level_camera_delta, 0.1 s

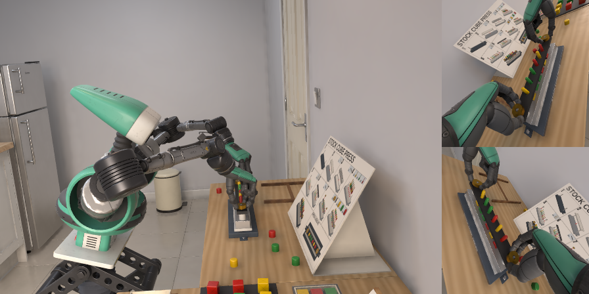R 32 447 1244, -1 100 -1, 83 1 55, 21, tips 15 28 124, 24 64 125, 6 65 125, -10 41 57, -22 41 52. L 34 447 1501, 0 100 1, -76 0 65, 22, tips 15 -28 124, 24 -65 125, 6 -64 125, -10 -42 57, -22 -41 51. Base. Camera 544, -1 21 98, 100 7 0

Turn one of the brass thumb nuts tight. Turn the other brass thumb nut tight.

R500499499500552499485t500514496i499491498m500491497r499502499l500501499 L500499499500550501486t501483496i499509497m500508497r500499499l500500500 B500500500
